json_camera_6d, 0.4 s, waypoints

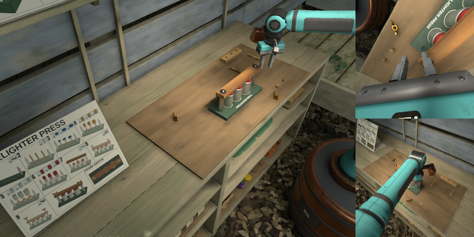R 417 -252 1375, -1 71 70, -98 12 -13, 33. Camera 960, 0 -71 -70
{"arm": {"position": [0.417, -0.252, 1.375], "rotation": [0.182, 0.690, -0.700, -0.983, 0.123, -0.134], "gripper": 0.033}}

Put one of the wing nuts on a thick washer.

{"arm": {"position": [0.487, -0.138, 1.410], "rotation": [0.203, 0.687, -0.698, -0.979, 0.139, -0.148], "gripper": 0.033}}
